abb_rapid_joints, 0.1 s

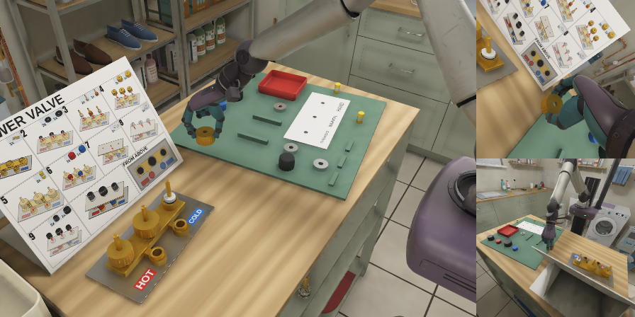R joints 19 51 26 82 1 18 -36, 682 47 953, 0 0 -100, 88 47 0, 39, tips 15 19 124, 23 73 125, 5 74 125, -10 43 56, -22 42 51. Torso joints 743. Base. Camera 115 682 1577, 45 -62 -64, -81 -59 0
MoveAbsJ [19.0,51.4,26.2,82.4,0.9,17.8,-36.4], vmax, fine, tool0;
g_MoveTo 39.0;
Set_thumb [15.1,19.4,124.0];
Set_index [23.4,73.1,125.0];
Set_middle [5.4,73.8,125.1];
Set_ring [-9.9,43.1,55.8];
Set_little [-21.7,41.6,51.4];
Set_torso [742.6];
Set_base [0.0,0.0,0.0];

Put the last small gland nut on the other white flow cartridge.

MoveAbsJ [22.6,53.9,34.4,80.5,-1.6,23.5,-46.1], vmax, fine, tool0;
g_MoveTo 24.3;
Set_thumb [16.1,54.4,112.0];
Set_index [21.5,54.2,120.0];
Set_middle [5.2,54.9,118.7];
Set_ring [-10.3,42.6,55.9];
Set_little [-21.2,41.2,51.8];
Set_base [0.0,-0.1,0.0];
